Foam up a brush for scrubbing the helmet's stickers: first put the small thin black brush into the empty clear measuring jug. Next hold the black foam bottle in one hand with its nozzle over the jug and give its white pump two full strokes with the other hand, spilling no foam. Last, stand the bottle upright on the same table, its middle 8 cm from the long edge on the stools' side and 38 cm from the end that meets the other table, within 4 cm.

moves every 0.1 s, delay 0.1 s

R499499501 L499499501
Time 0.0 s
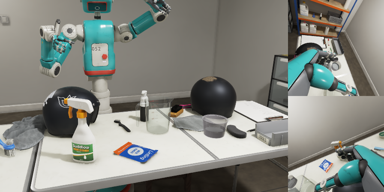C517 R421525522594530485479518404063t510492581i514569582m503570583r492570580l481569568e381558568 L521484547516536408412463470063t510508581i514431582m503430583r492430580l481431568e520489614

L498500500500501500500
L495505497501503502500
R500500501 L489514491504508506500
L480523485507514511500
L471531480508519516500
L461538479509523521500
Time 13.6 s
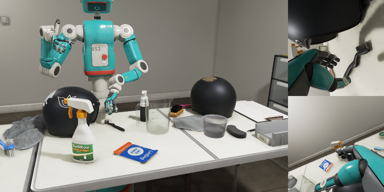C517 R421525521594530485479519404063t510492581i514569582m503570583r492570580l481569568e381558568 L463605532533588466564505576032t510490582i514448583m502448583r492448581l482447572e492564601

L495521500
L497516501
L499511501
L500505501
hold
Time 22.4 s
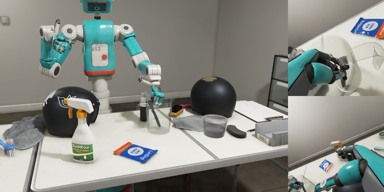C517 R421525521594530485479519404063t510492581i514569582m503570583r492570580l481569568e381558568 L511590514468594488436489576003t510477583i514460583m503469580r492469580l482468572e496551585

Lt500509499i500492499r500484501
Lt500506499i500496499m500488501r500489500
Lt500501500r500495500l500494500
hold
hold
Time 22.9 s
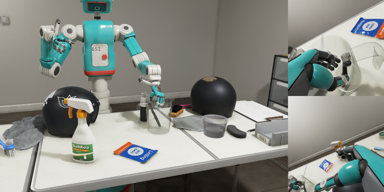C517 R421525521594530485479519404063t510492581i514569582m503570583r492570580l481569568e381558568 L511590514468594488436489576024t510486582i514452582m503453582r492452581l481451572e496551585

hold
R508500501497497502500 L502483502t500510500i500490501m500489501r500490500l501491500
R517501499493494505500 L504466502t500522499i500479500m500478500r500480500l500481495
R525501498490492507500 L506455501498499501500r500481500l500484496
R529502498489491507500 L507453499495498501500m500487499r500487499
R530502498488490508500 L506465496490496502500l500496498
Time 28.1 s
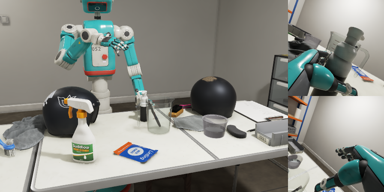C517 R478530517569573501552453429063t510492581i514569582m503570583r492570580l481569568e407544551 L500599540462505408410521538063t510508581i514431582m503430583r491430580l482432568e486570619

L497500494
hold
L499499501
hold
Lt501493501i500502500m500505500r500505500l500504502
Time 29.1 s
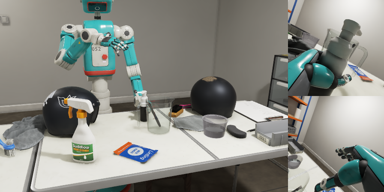C517 R478530517569573501552453429063t510492581i514569582m503570583r492570580l481569568e407544551 L499599537462505408410521538030t513486583i515444584m502449584r491451581l479449574e485570614

Lt500490500i499520497m501518492r502517492l506516497
Lt500483498i499517497m501515489r502516490l507515496
Lt500476497i500509498m500514488r502515489l506515494
Li501504499m500513487r502514489l506514493
Lt497478497i501500500m500513487r502514488l507514492
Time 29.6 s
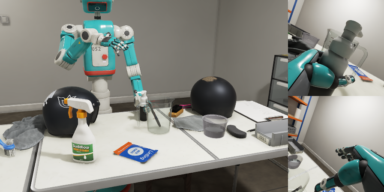C517 R478530517569573501552453429063t510492581i514569582m503570583r492570580l481569568e407544551 L499599537462505408410521538022t517493583i515455583m503467576r492468575l481465572e485570614

Lt494482499r502513488l507513492
Lt493483499m500512487r502513487l506513491
hold
Rt512506501i500505498m500502500
Rt532525498i502513493m500511498r500505498l499501499
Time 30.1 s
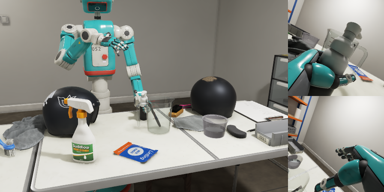C517 R478530517569573501552453429063t510492581i514570582m503570583r492570580l481569568e407544551 L499599537462505408410521538022t519493583i516452583m503470574r493472573l483469569e485570614

Rt539546486i503519488m500520494r498514494l497504497
Rt526559473i503522483m500526487r498518491l495508493
Rt499556469m500518489r497519488l494511491
Rt487537477i501508492r498510492l495510491
Rt488518488m500505495r499505495l497504496
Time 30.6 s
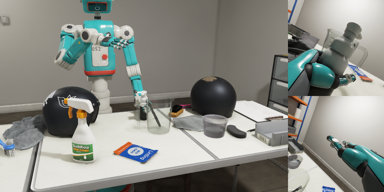C517 R478530517569573501552453429028t548557556i517593566m502597571r489591570l476576562e407544551 L499599537462505408410521538022t519493583i516452583m503470574r493472572l483469569e485570614

Rt495504498i498494506m500498502r500502498l498501498
Rt498491506i494475516m500474513r500486509l500495504
Rt493481510i494454517m500441505r502455510l503473510
Rt484472507i496448510m501436481r504436489l509452498
Rt478470498i499464502m502456467r505448470l510454480
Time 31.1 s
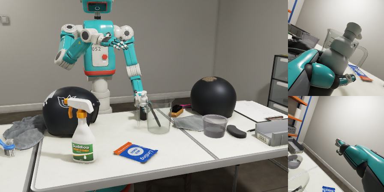C517 R478530517569573501552453429000t535556558i511560584m502558582r490565579l477564568e407544551 L499599537462505408410521538022t519493583i516452583m503470574r493472572l483469569e485570614

Rt483480495r503475469l504471473
Rt491488496i500496499r501495483l503492479
Rt496496498i500498499r500499494
R500499502t498498498m500500499r500500496 L499497501
R505498501501501502500t498499499l501500499e504493497 L500487501500499499500
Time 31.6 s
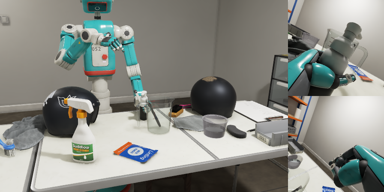C517 R478530517569573501552453429000t516530554i511533583m504529550r493526546l485526540e407544551 L499599537462505408410521538022t519493583i516452583m503470574r493472572l483469569e485570614

R512497501501502504500t499499499i500499500r500501498e508486493 L503476501501499498500
R517496501502502506500t499500500e511481492 L514472502504497495500
R519495500502503507500e516478493 L526475503507494491500
R522495499503504507500e522477496 L533481503509493488500
R524495498503504508500 L535487502510493487500
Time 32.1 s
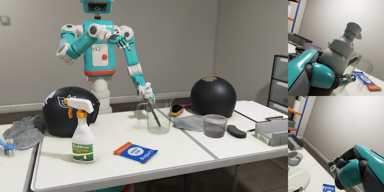C517 R486529516562579501553460425000t514529553i511531582m504529549r493527543l485526540e412537549 L507589538469515406410527534022t519493583i516452583m503470574r493472572l483469569e486570622

R526495499503503508500 L535488502511494487500
R527495500502503508500 L533485502512496488500
R527498501501502505500e528473508 L531479500513499489500
R525501502e524478510 L527474496513502490500
R520505502499499497500e516488509 L517469489511507495500
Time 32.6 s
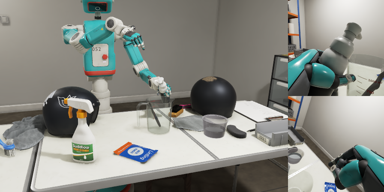C517 R501527515552586501553469421000t514529553i511531582m504529549r493527543l485526540e427524551 L526581538481541411415538536022t519493583i516452583m503470574r493472572l483469569e494567624

R515508504498498493500e509498505 L505467484509512500500
R510509504497497492500e506505503 L492470482506514505500
R508508504497497492500e504506503 L484476483503513508500
R506507504498497492500e504505503 L482481486501512509500
R505506504498497493500e504504503 L482483488500510508500
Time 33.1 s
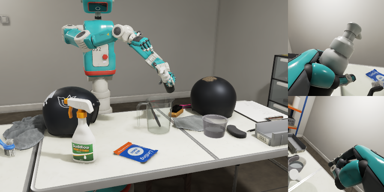C517 R510532516561579501552460425000t514529553i511531582m504529549r493527543l485526540e431523553 L525567529460549422423529557022t519493583i516452583m503470574r493472572l483469569e513554620

R504506505498498495500e504503503 L485486491500508507500
R503505505498498495500e503503503 L487490494500507505500
R502504504498498496500e504501503 L492493498500504503500
R501503503499498496500
R499501503
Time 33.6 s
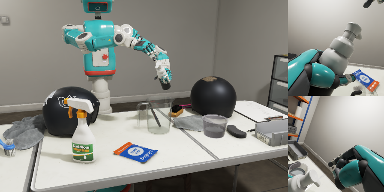C517 R513535517568573501552453428000t514529553i511531582m504529549r493527543l485526540e432525554 L519562525447545428428521566022t519493583i516452583m503470574r493472572l483469569e519545615

hold
hold
hold
hold
L496499502
